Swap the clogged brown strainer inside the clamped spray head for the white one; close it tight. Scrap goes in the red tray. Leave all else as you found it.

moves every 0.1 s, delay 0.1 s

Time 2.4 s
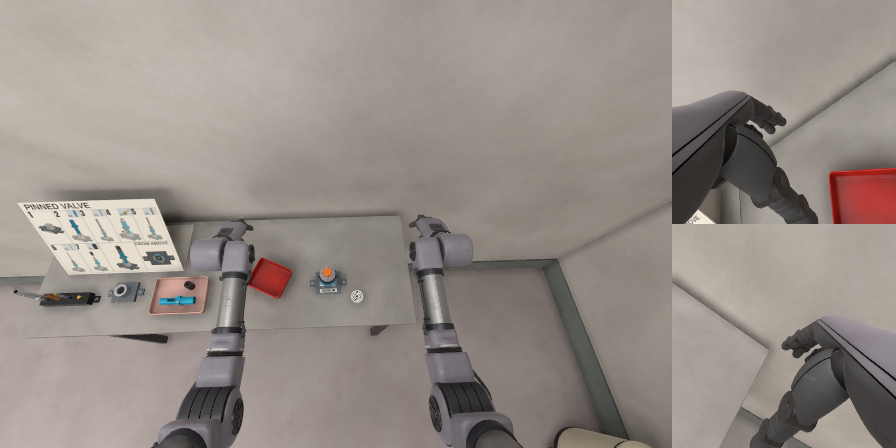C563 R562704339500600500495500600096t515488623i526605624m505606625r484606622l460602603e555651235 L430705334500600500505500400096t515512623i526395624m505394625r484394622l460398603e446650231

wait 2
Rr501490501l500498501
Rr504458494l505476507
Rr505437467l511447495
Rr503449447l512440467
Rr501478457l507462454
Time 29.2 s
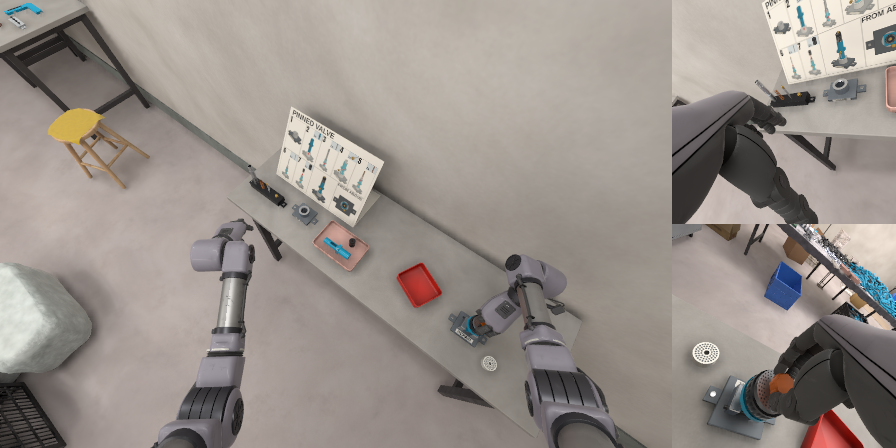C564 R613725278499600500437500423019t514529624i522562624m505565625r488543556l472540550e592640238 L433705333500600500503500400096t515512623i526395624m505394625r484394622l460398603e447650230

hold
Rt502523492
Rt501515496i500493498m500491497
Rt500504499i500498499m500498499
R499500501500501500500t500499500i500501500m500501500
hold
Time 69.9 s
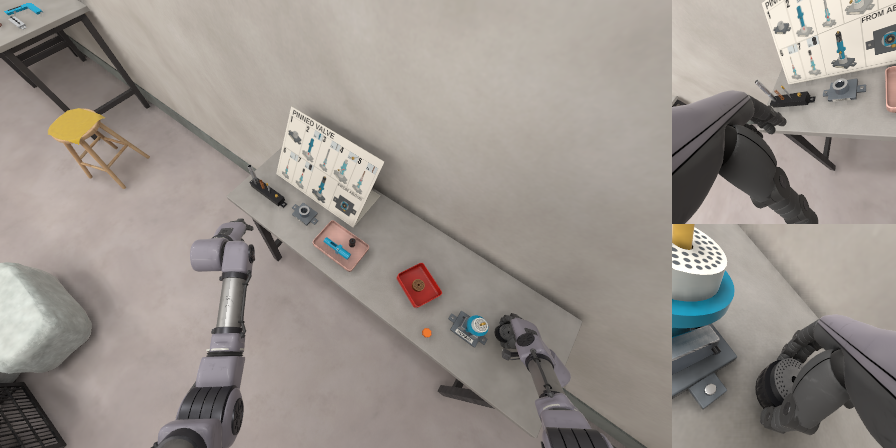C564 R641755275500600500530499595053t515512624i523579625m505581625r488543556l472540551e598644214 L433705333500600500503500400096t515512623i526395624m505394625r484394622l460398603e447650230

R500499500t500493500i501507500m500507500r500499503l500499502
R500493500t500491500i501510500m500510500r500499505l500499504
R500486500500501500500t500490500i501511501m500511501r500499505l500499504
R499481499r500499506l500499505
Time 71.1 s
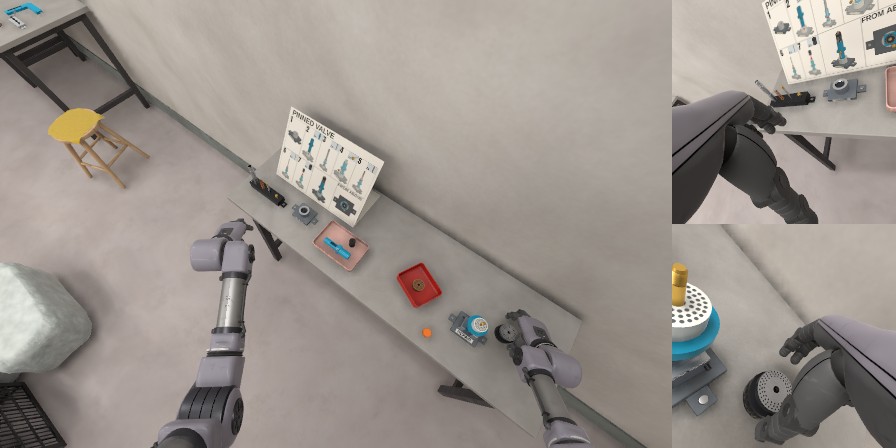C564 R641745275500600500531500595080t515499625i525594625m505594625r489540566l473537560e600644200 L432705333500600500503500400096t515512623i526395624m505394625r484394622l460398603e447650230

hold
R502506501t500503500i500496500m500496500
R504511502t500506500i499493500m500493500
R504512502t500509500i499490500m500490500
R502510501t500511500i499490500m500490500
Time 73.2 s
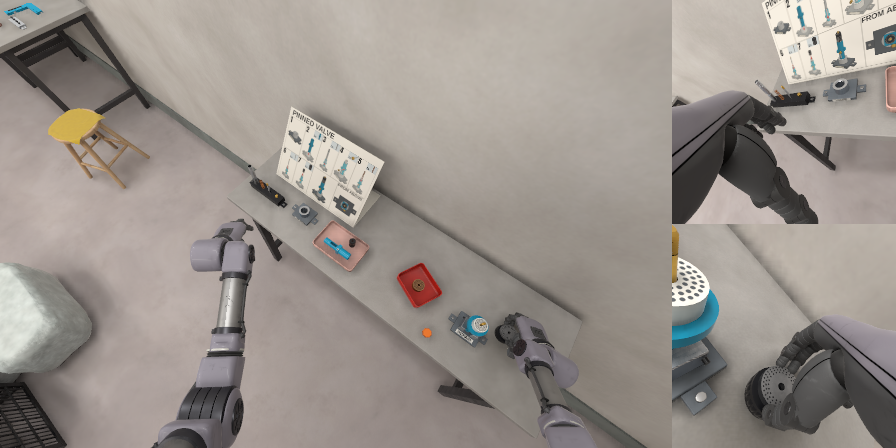C564 R642749275500600500531500595045t515515624i523575625m505577625r488541557l473538553e599645207 L433705333500600500503500400096t515512623i526395624m505394625r484394622l460398603e447650230

R497499498
R497501498
R499502500r500501499l500501499
hold
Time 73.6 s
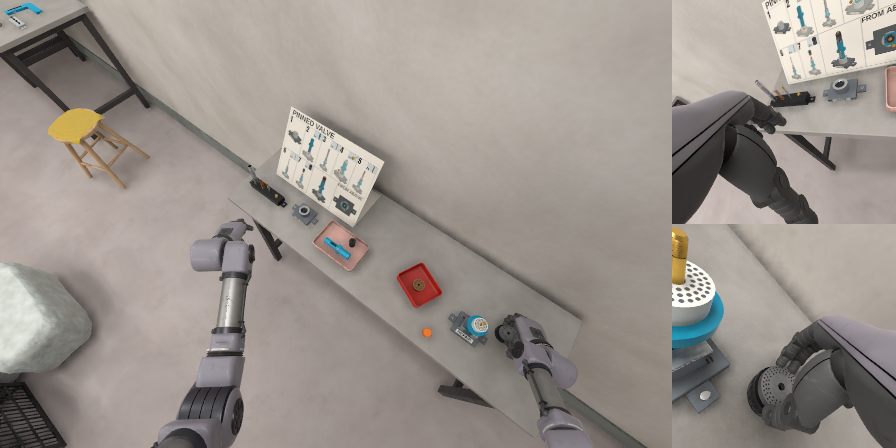C564 R641749275500600500531500595045t515515624i523575625m505577625r488542557l472539552e598645206 L432705333500600500503500400096t515512623i526395624m505394625r484394622l460398603e447650230

hold
hold
R500500499500499500500t501507500m500496500
Rt500502500i500499500m500499500
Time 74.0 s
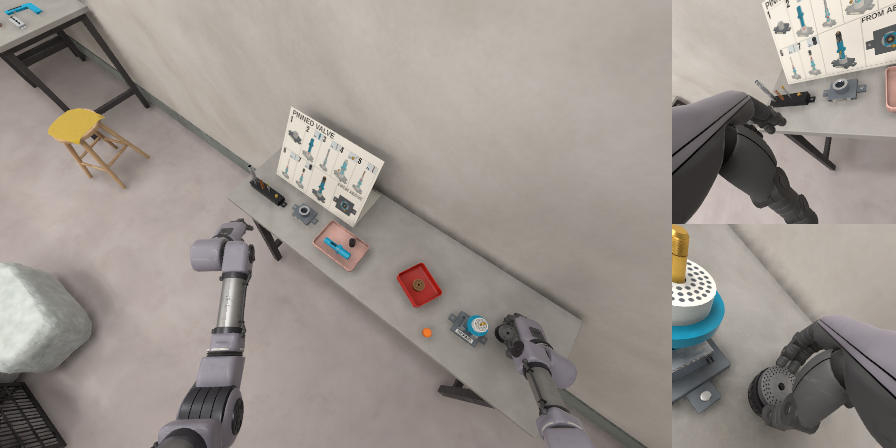C564 R641750275500600500531500595046t515515624i523575625m505577625r488543556l472540551e598645206 L433705333500600500503500400096t515512623i526395624m505394625r484394622l460398603e447650230

R500500500500499500500t500499500i500501500m500501500
hold
Ri500501500m500501500
Rt500499500i500501500m500501500
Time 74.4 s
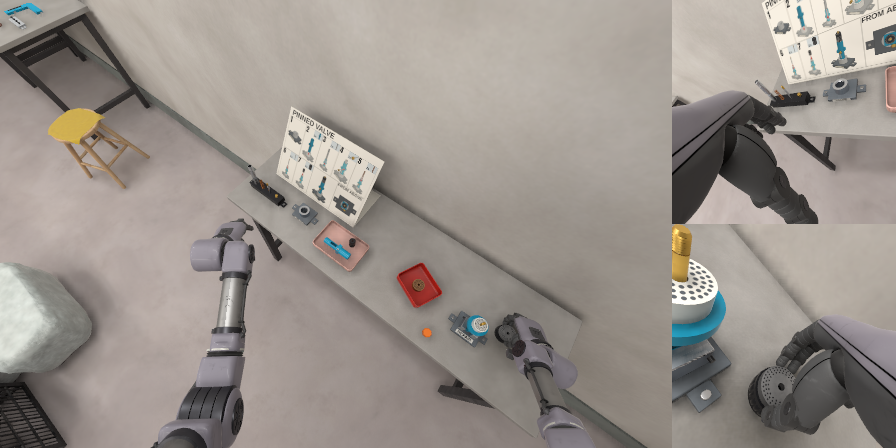C564 R641750275500600500530500595048t515513624i523576625m505578625r488543556l472540551e598645206 L433705333500600500503500400096t515512623i526395624m505394625r484394622l460398603e447650230

Rt500497500i500503500m500503500
Rt500493500i501508500m500507500r500499503l500499502
R501496499t500491500i501511500m500509500r500499505l501498505
R501492499500501500500t500490500i501512500m500511500r500499505l501498506
R501488499t500491500i501510500m500510500r500499505l500499505
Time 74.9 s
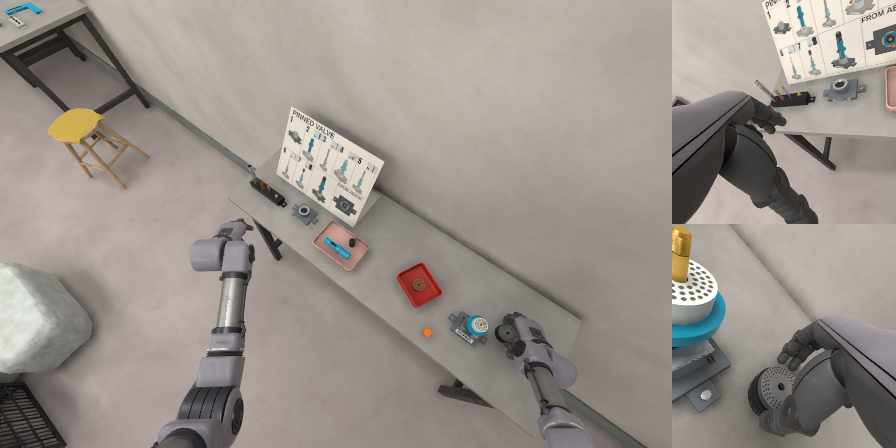C564 R641749275500600500530500595065t515506624i524586626m505586625r488542559l473538554e599644204 L432705333500600500503500400096t515512623i526395624m505394625r484394622l460398603e447650230

R499487500t500495500r500499505l500500503
R499491500r500499504l500500502
R500497500r500499503
Rl500500501
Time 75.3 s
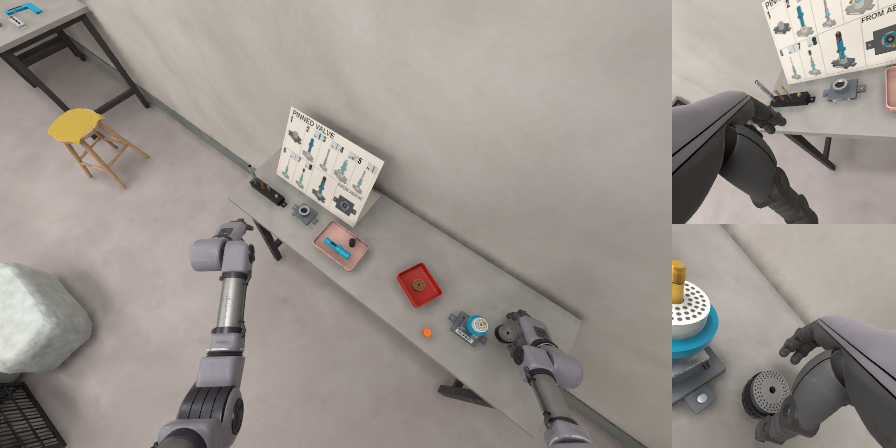C564 R641745274500600500531500595080t515499624i525594626m505594625r489541565l473538559e600644200 L433705333500600500503500400096t515512623i526395624m505394625r484394622l460398603e447650230

hold
R500502500t500502500i500499500m500499500
R500511500t500505500i500495500m500495500
R500521500t500508500i499492500m500492500
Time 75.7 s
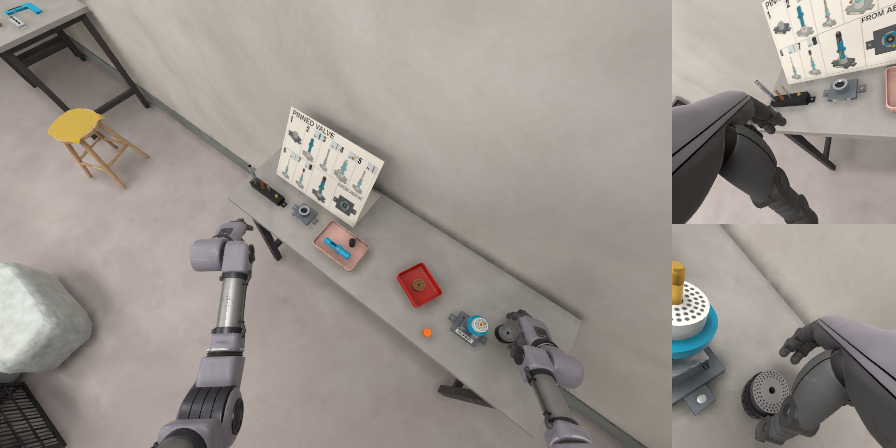C564 R641745274500600500531500595078t515500624i525593626m505594625r489540566l473538559e599644202 L433705333500600500503500400096t515512623i526395624m505394625r484394622l460398603e447650230

R500523500t500510500i499490500m500490500
R500519500t500511500i499490500m500489500
R501511500t500511500i499490500m500489500
Rt500503500i500498500m500498500
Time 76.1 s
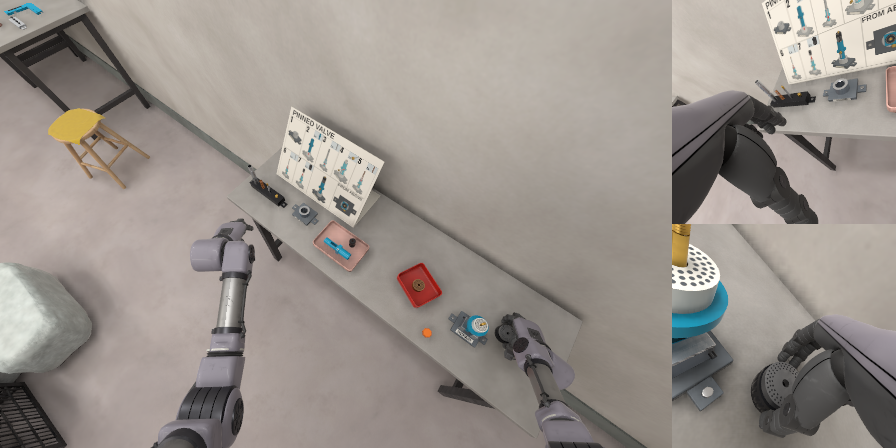C564 R641754275500600501531499595054t515512624i524581626m505581626r489540566l473538559e598644213 L433705333500600500503500400096t515512623i526395624m505394625r484394622l460398603e447650230

Rt501509499i500497499m500497499r500500498l500500498
Rt501516498i500495499m500494498r500500497
Rt501516498i500493499m500492498l500500497
Rt501517498i499490499m500489498r500500497
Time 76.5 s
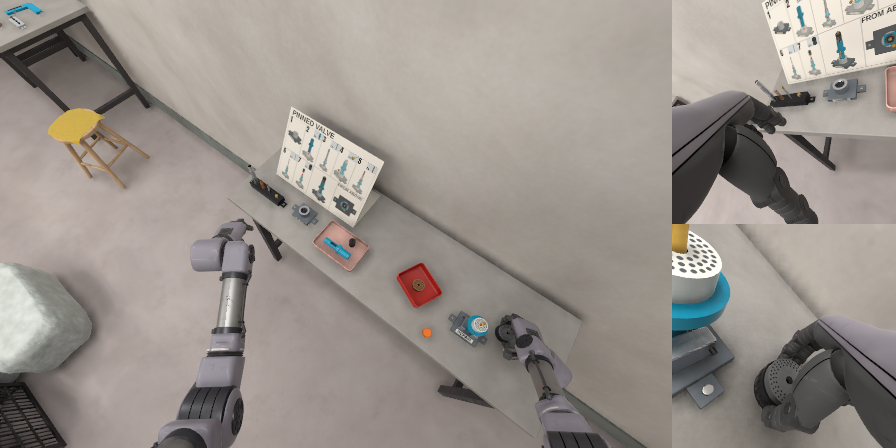C564 R641754275500600500531500595050t515515624i523579625m505580625r489540564l473538557e598644213 L433705333500600500503500400096t515512623i526395624m505394625r484394622l460398603e447650230

Rr500500497l500500498
R500499500l500500498
R500492500t501518497r500500497l500500498
R499483500
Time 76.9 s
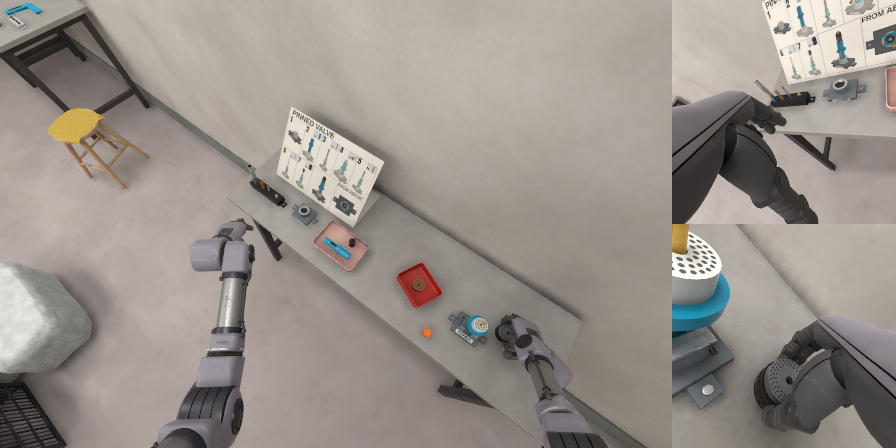C564 R641754275500600500531500595049t515514624i523578625m505579625r489540561l473538555e598644213 L433705333500600500503500400096t515512623i526395624m505394625r484394622l460398603e447650230

R496470500500498500500r500501497l500501498
R492459501500497500500
R486454502500496500500
R478453504501495501500r500501499l500501498
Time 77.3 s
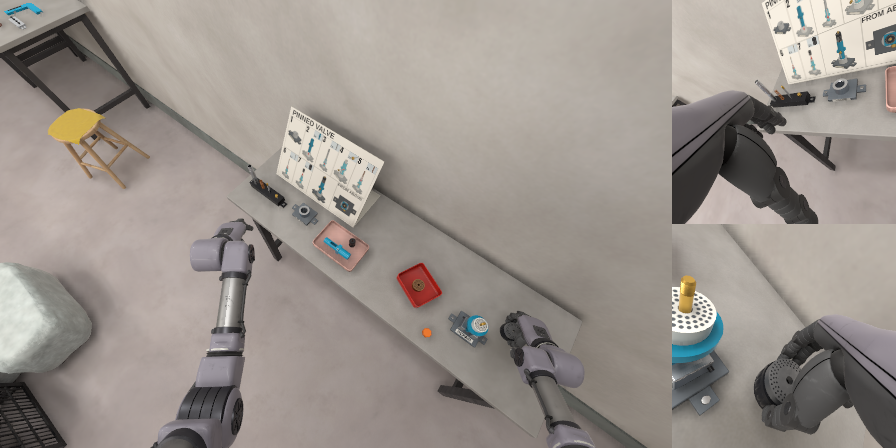C564 R638738275501600499527501596049t515514624i523578625m505579625r488541557l473539553e602642193 L433705333500600500503500400096t515512623i526395624m505394625r484394622l460398603e447650230

R471457505501494501500
R466462505500493501500
R462469505500494501500r500501499l500501499
R460474506500495500500
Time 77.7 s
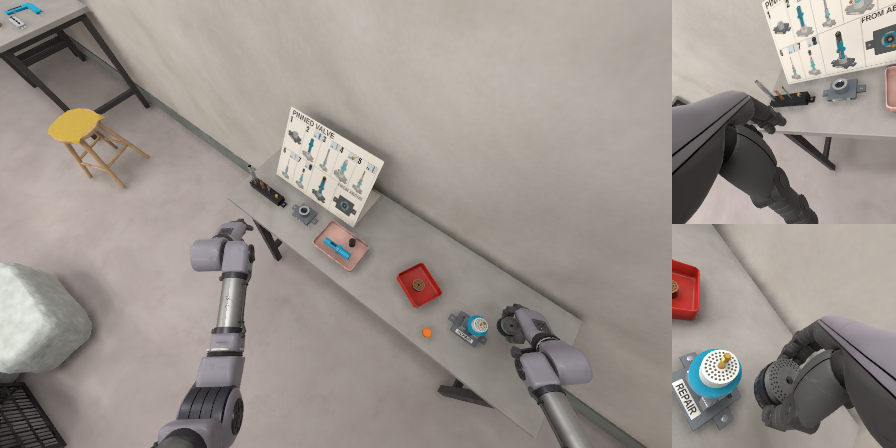C564 R627723277500600500520500598049t515514624i523578625m505579625r488542557l472540551e606637184 L432705333500600500503500400096t515512623i526395624m505394625r484394622l460398603e447650230

R464484505500496500500
R471494505500497501500
R483502503
R491506502
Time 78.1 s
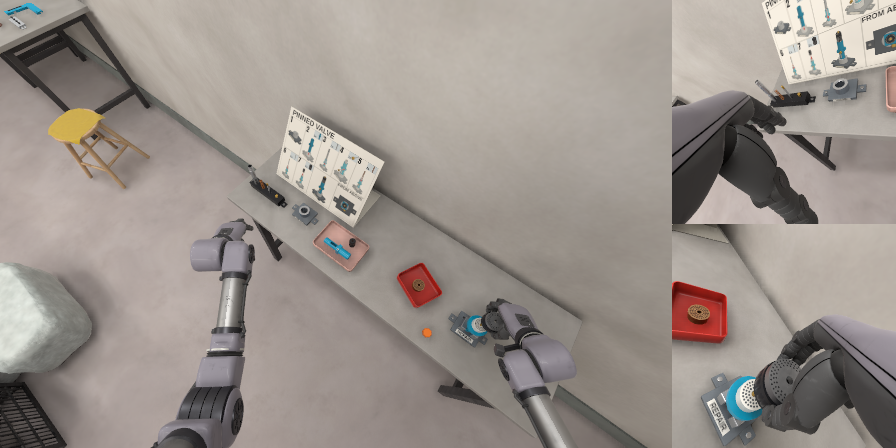C564 R613718279500600500515500599049t515514624i523578625m505579625r488543556l472540550e602639180 L433705333500600500503500400096t515512623i526395624m505394625r484394622l460398603e447650230

R496505501
hold
R500500500500499500500
R501500499
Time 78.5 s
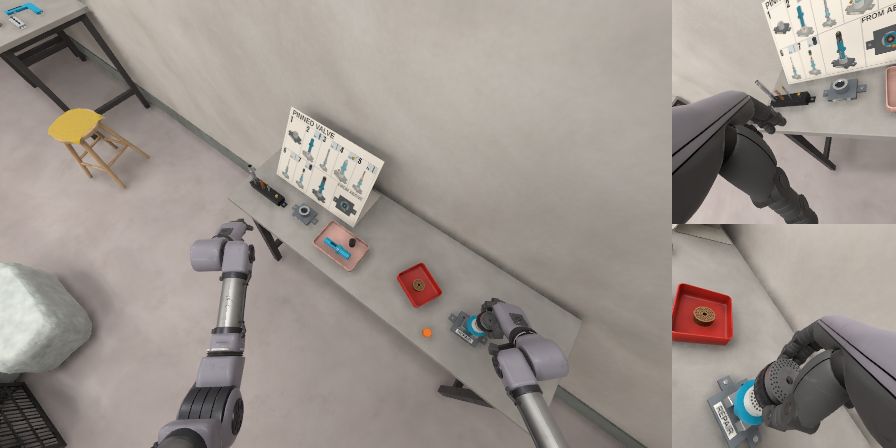C564 R612719279500600500514500599049t515514624i523578625m505579625r488543556l472540550e599641180 L433705333500600500503500400096t515512623i526395624m505394625r484394622l460398603e447650230

hold
hold
hold
R500505500
R500511500
